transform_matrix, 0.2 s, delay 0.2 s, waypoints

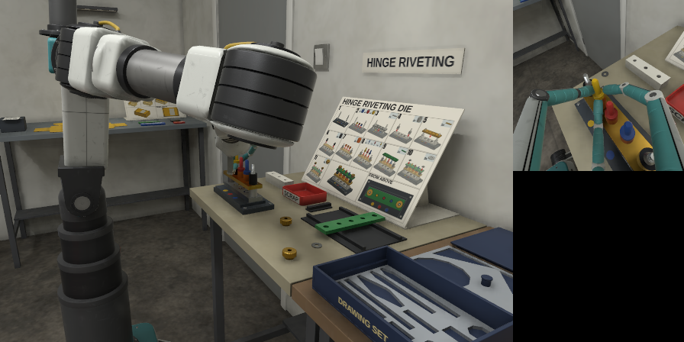R 398 6 107, 35 77 -54, 53 -64 -56, 14, tips 0 -13 199, 12 7 200, -11 6 199. Base. Camera 28 -931 356, 40 88 -27, 91 -42 0
matrix: 0.770 0.531 0.355 0.398 0.088 -0.638 0.765 0.006 0.633 -0.558 -0.537 0.107; gripper: 0.014; thumb: 0.000 -0.013 0.199; index: 0.012 0.007 0.200; middle: -0.011 0.006 0.199
base: 0.000 0.000 0.000

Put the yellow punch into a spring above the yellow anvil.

matrix: 0.769 0.531 0.355 0.398 0.087 -0.638 0.765 0.006 0.633 -0.558 -0.537 0.108; gripper: 0.000; thumb: 0.000 -0.005 0.196; index: 0.001 0.000 0.195; middle: -0.002 0.001 0.195
